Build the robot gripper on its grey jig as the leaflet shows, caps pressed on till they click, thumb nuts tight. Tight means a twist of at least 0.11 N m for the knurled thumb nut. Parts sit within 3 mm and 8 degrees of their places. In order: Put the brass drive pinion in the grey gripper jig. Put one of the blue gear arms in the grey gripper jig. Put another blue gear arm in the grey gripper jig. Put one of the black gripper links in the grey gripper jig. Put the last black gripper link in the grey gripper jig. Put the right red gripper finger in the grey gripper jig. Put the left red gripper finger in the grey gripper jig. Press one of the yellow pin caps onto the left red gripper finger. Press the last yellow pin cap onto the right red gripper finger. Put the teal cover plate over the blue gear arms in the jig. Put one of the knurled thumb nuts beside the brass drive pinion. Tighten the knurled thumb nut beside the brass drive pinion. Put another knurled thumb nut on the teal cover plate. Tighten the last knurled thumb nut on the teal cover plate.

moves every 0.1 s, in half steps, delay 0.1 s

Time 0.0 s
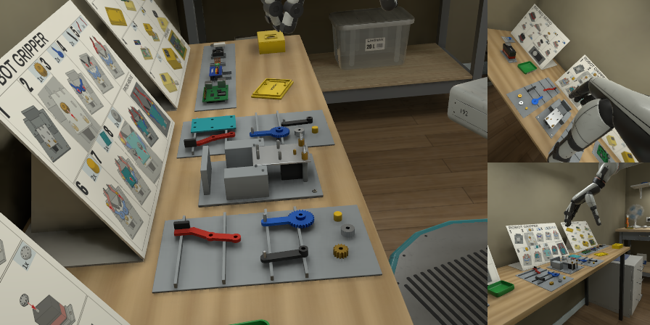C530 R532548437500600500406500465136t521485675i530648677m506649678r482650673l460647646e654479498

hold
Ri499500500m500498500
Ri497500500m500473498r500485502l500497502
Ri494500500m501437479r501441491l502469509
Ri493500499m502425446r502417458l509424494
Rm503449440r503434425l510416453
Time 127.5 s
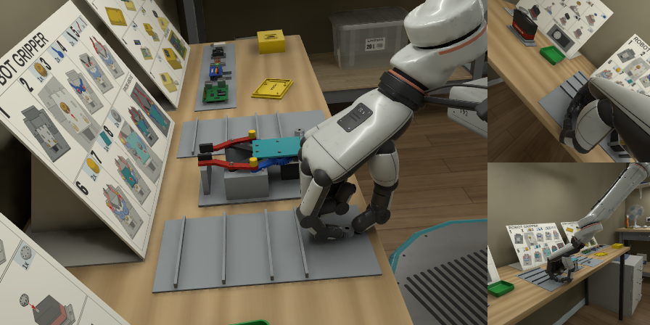C530 R527614395497600499404497474004t524548655i525584658m509562605r486557594l470556585e614484466

hold
Rt501504499i501496499m500500495r500500496l501501496
Rt500504499m500500496r500500496l501501496
Rm500500496r500500496
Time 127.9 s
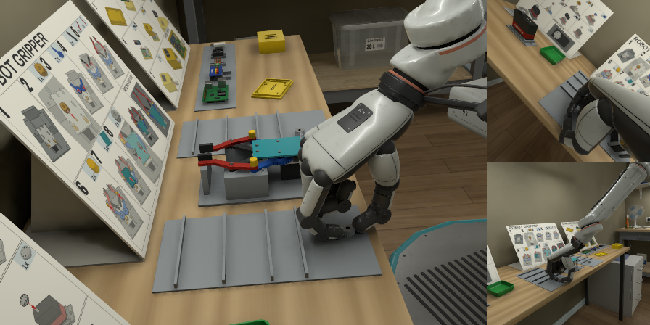C530 R527614395497600499404497474003t525548654i526582657m509562600r486557589l470556580e614484466

Rm500500496r500501496l500501497
Rm500500496r500501496l500501497
R500494504500498500500
R499488506500496500500m500501498r499502498l500501498
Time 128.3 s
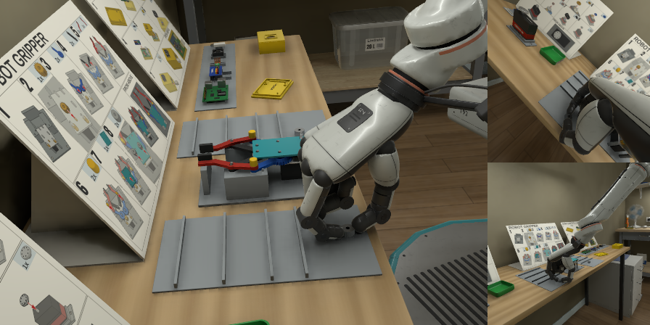C530 R527614395497600499404497474003t524548654i526582657m509562594r486558584l470558576e614484466

R497478514500492500500
R495470525500484500500
R494470531498482499500
R492476530498484499500
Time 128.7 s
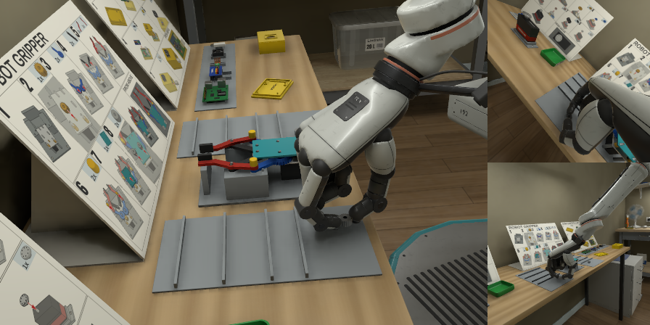C530 R527610398497600500406497467003t524548654i526582657m509563592r486559582l469559574e616482469

R493482528501484498500
R493482526500486500500
R493482526500486500500
R494482527500486500500
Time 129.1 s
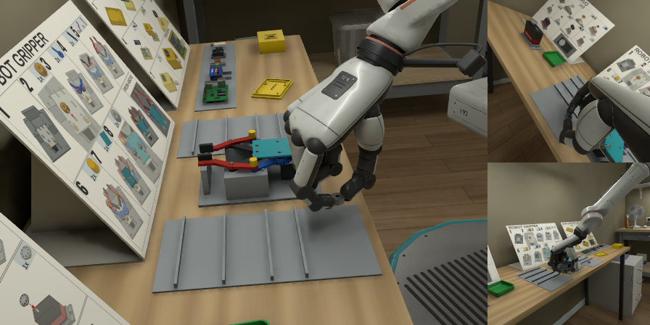C530 R525606404497600499410497456003t524548654i526582657m509563592r486559582l469559574e619481475

R494484527500486500500
R494484527500486500500
R493486526498488499500
R493488526499488497500
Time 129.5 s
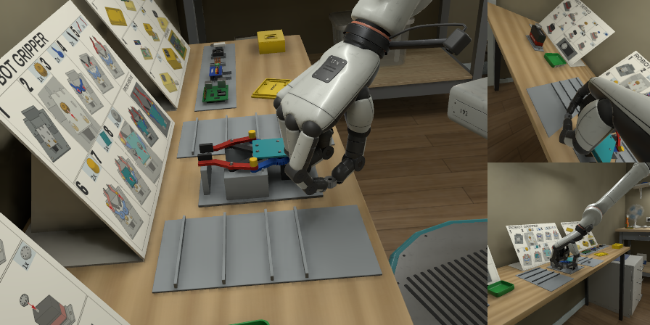C530 R523602409497600499416497446003t524548654i526582657m509563592r486559582l469559574e620480478

R495486525501486498500
R495484525500486500500
R495486525500488500500
R491486532500484500500
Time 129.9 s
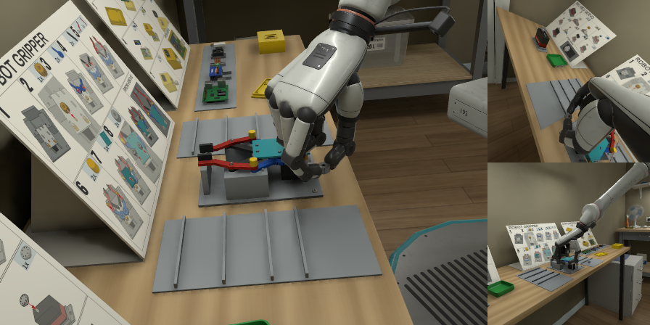C530 R522599414498600498421497438003t524548654i526582657m509563592r486559582l469559574e621479481

R487482543500478500500
R485478551500474500500
R486482550500474500500t502504499m500501499r500501499
R488490546498476499500
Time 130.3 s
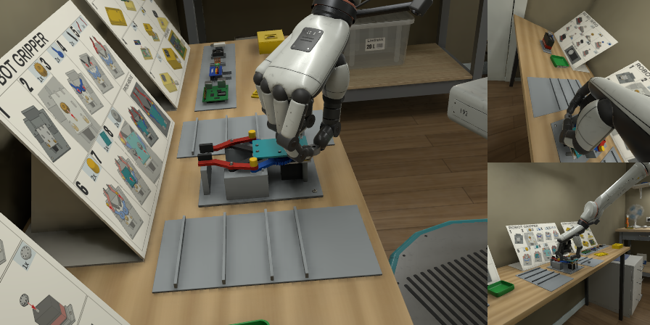C530 R519596423497600498432497427003t524548654i526582657m509563592r486559582l469559574e621479484

R490500535498482499500
R493506521500490500500
R499506511
R503502504501498498500
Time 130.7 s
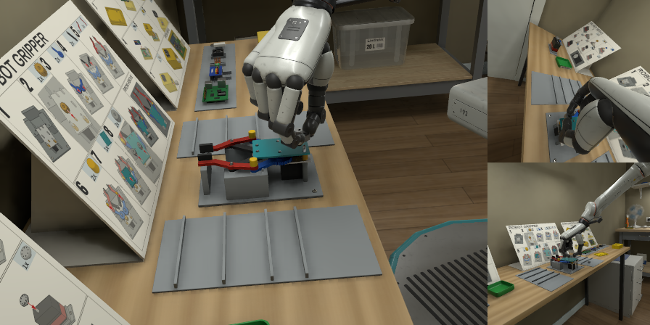C530 R517595430497600496443496418004t526548655i526582657m509564591r486560582l469559574e618480485

hold
hold
hold
R502502501502500501500
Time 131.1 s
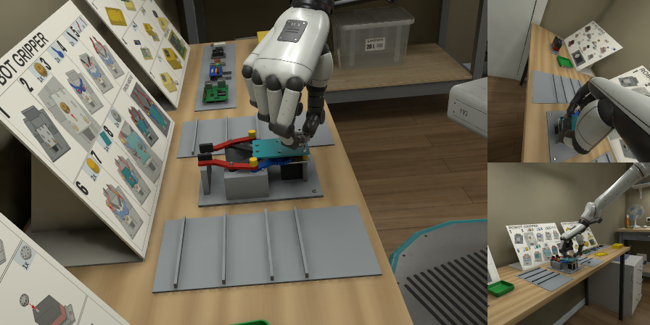C530 R517595430498600497443496418004t526548655i526582657m509564591r486560582l469559574e617480485

R503506504
R503506502502500501500
R502504501
R502504501
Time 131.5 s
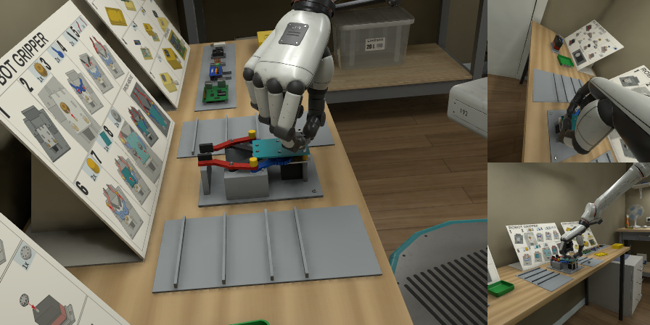C530 R517597430498600498443497418004t526548655i526582657m509564591r486560582l469559574e617480485

R501508503
R501508503
R502508501
hold
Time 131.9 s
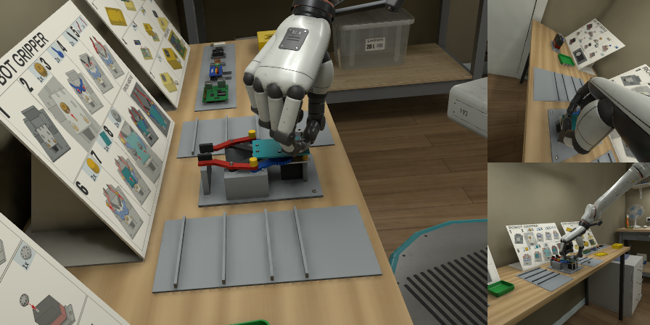C530 R517599431498600498443497418003t526548655i526583657m509564591r486560582l469559574e616480485

hold
hold
R503500504500516500500
R503500504500530500500
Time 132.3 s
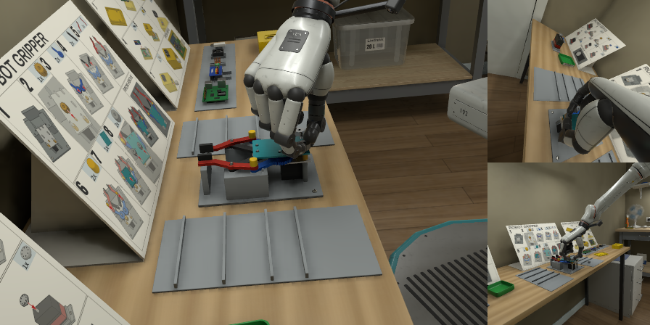C530 R517599430498600498442497419003t526549654i526583657m509564591r486560582l469559574e616480484

R503498502500534500500
R503500502502536501500
R503500504502534501500t500502499
R503498502499522502500t500501499i500498499
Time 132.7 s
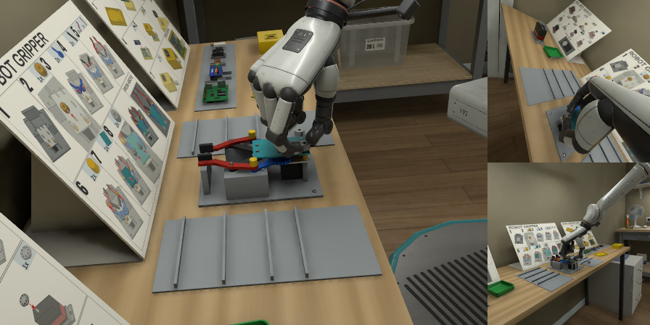C530 R517599431498600499423498437003t526549654i526583657m509564591r486560582l469559574e621479484

R502498501t500499500i500501500
R501500503502502501500
Rt500498500i500502500
R502498501t501497500i500502500
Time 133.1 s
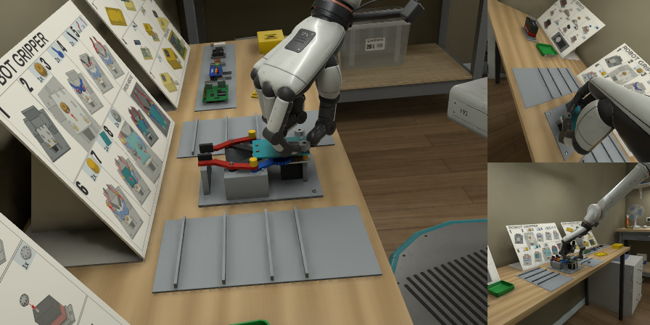C530 R517599431498600499418498442005t525548654i526585657m509564591r486560582l469559574e622479485

Rt500496500i499503500
Rt500498500i500503500m500500501r500500501l500500501
Rt499500500i499502499m500499507r500499503l500498505
Rm500500508r500496505l500499505
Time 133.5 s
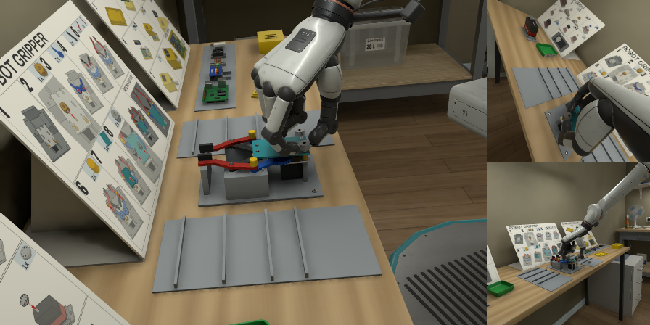C530 R517599431498600500419498442010t526544654i525588657m509564592r486560582l469559575e623479485

Rt499500500m500500508r500496505l500500504
R502496501t499494500i499506500m500498506r500497505l500500502
R502492501t499488501i499511500m500499505r500500503l500500502
R502488501500498500500t495485508i497515508r500500503l500500502
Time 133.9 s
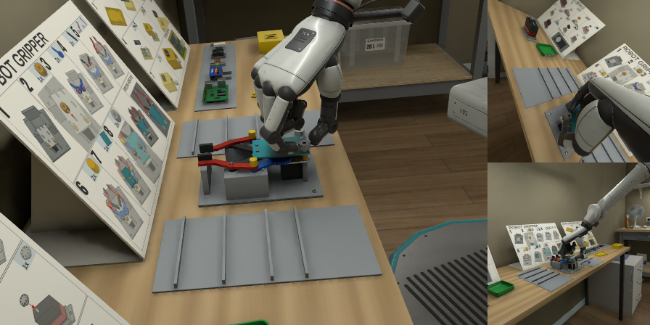C530 R517599431498600500419498442014t524541654i524593657m509562603r486555589l469557580e623479485

R503484504500496500500t495486515i497516518m500500502r500501502l501500502
R504480505500496500500t499487518i499510517r500501502
R507478504498496499500t503490513r500501502l501499501
R509480505499496497500t501495506i500504504r500501502l500499501
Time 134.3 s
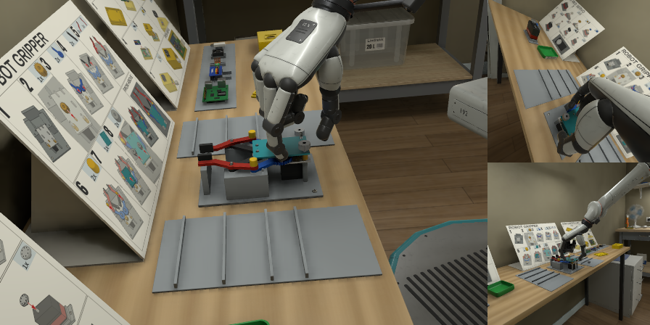C530 R518595431497600499420498440043t521522673i521611675m509561605r486556592l469557582e625478485

R510486508501494498500t501498502l500499501
R511492509501494498500t501499500l500499501
R513496510t502499500l501499501
R511498509499498497500t499499500
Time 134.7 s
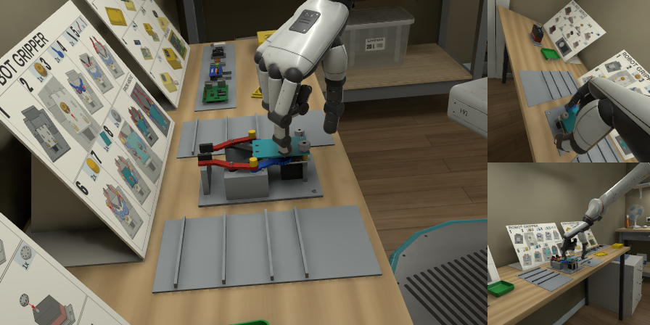C530 R520593433499600500422499437049t523518676i521615678m509561605r486557593l469556584e627478487

R512500507501496498500
R510502506501496498500
R509504505
hold
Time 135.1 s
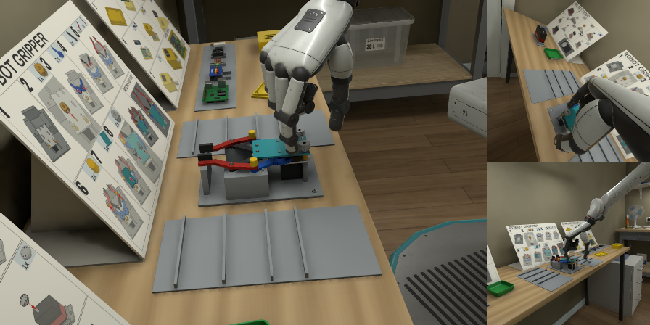C530 R523593434500600500424500435050t522517677i521615678m509561605r486557594l470556584e629478487

R501500503
hold
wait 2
R505498503
R508498507
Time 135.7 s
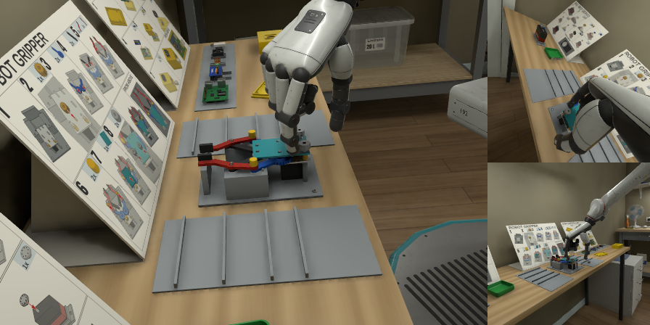C530 R523594434500600500424500435050t522517677i521615678m509561605r486557594l470556584e629478487

R510498508
R510498508
R509500509
R507500513
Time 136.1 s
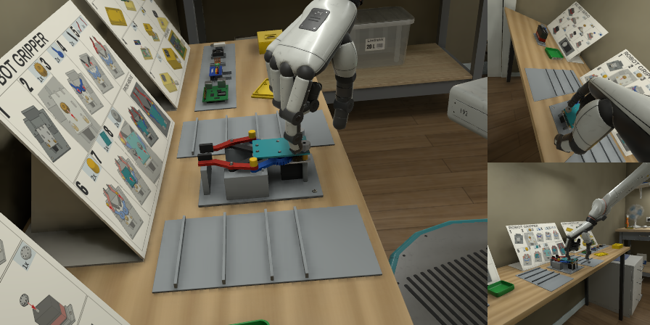C530 R525594435500600500424500435051t522517677i521618678m509561605r486557594l470556584e630477488

R504500514i500495500
R501500514501500498500
R503500515i501491500
R505500516i501489500
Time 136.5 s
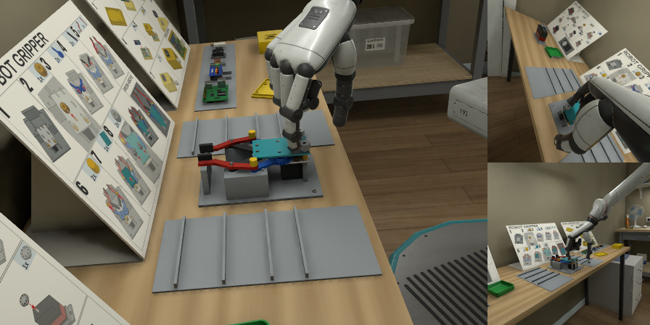C530 R525594438500600500424500435053t522517677i520621678m509561605r486557594l470556584e631477488

R506500515i502488500
R510502510i502487500
R515502506i502488499
R518500501
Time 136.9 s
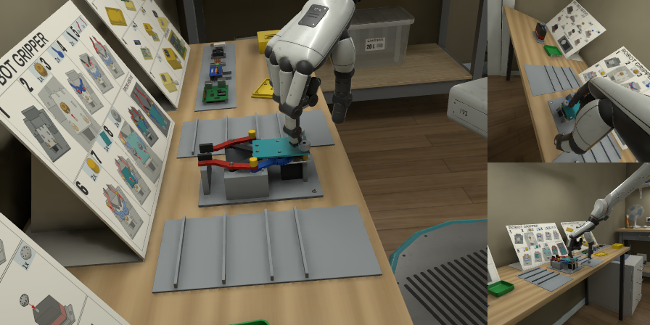C530 R525594441500600500423500436049t522517677i520615678m509561605r486557594l470556584e632477489

R515498497i501497500
R515500494i502500500
R514500492
R514498487i503502501
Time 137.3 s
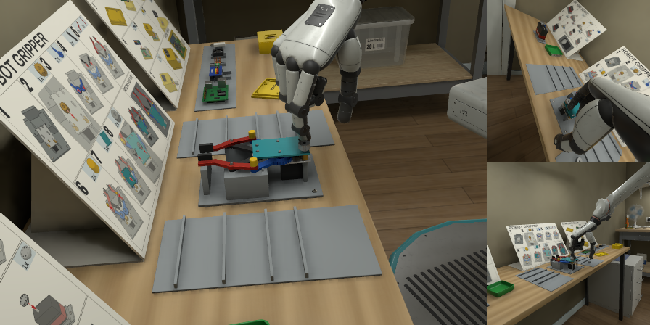C530 R527594441500600500423500436046t522517677i520608677m509561605r486557594l470556584e634477489

R510498485i503506501
R507498488i501508501
R504500489i500510501
R501500487i500511501
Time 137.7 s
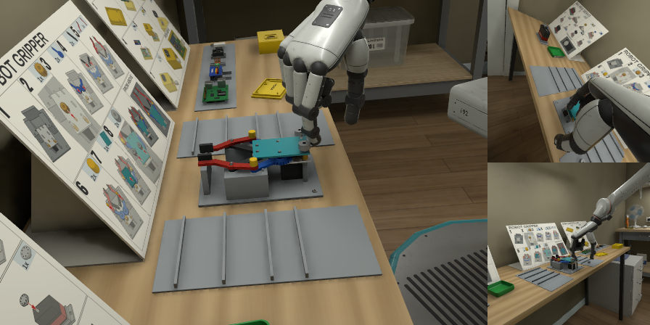C530 R530594438500600500424500436045t522518677i523607678m509561605r486557594l470556584e636477490

R499500486i499513501
R493500487i499515501
R487500490i498517500
R484500496i498514500
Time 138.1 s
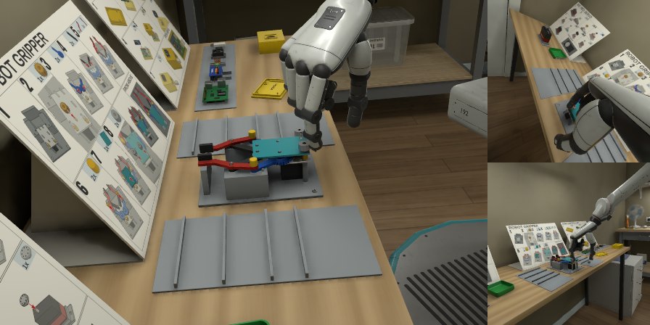C530 R530594436501600500424500435047t522518677i524611679m509561605r486557594l470555584e635477489

R483500502i497513499
R483498506
R486498508i497500499
R492498510i499496500
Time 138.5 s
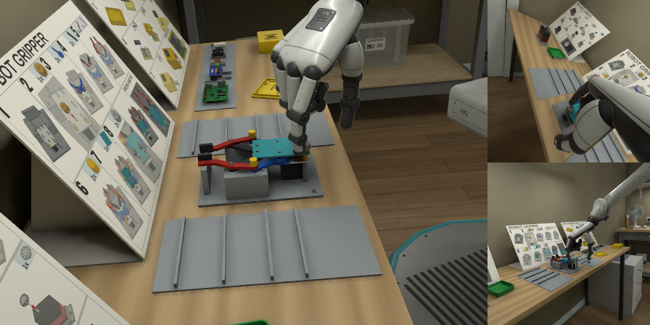C530 R527594436501600500424501435055t522517677i521626678m509561605r486557594l470555584e632477488

R494500510i499494500
R494500510i500492500
R496500511i500491500
R499498513i501490501
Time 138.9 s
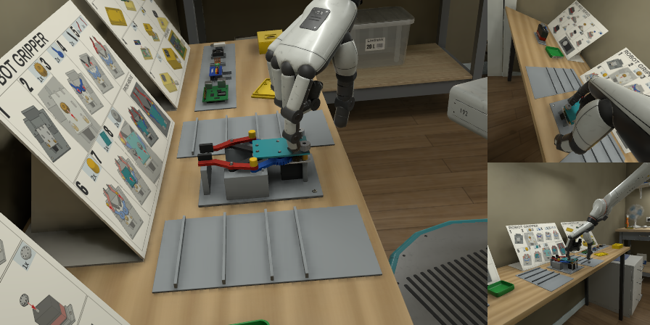C530 R525594438500600500424500435054t522517677i520623677m509561605r486557594l470555584e631477488

R504498514i501489501
R507500513i502489500
R510502510i502488500
R514500503
